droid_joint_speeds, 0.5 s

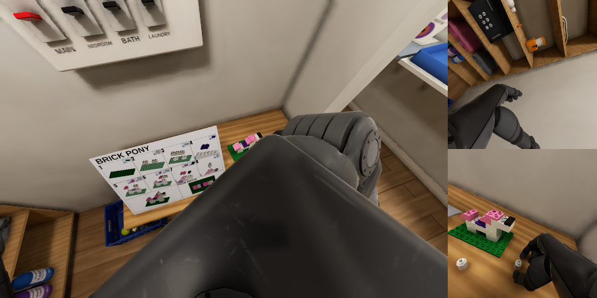R joints -43 13 50 99 83 -54 -37, 135 -489 762, 19 33 -93, 94 -35 7, 16, tips 15 25 124, 15 68 126, 7 44 75, -10 40 66, -21 39 59. L joints 11 37 -9 122 -16 -62 163, 533 356 1128, 97 -21 14, -25 -88 40, 96, tips 15 12 123, 21 -106 124, 4 -106 125, -13 -107 122, -28 -104 102. Torso joints 364. Base. Head -44 62. Camera 36 -45 1437, 34 -33 -88, -69 -72 0

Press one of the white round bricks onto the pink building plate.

[0.02, 0.00, -0.01, -0.01, 0.00, 0.01, -0.01, 0.92, 0.000, 0.010, -0.001, 0.000, -0.014, 0.000, 0.000, 0.000, 0.000, 0.000, 0.000, 0.000, 0.000, 0.000, 0.000, 0.00, 0.00, 0.00, 0.00, 0.00, 0.00, 0.00, 0.00, 0.000, 0.000, 0.000, 0.000, 0.000, 0.000, 0.000, 0.000, 0.000, 0.000, 0.000, 0.000, 0.000, 0.000, 0.000, 0.000, 0.000, 0.000, 0.000, 0.00, 0.00]
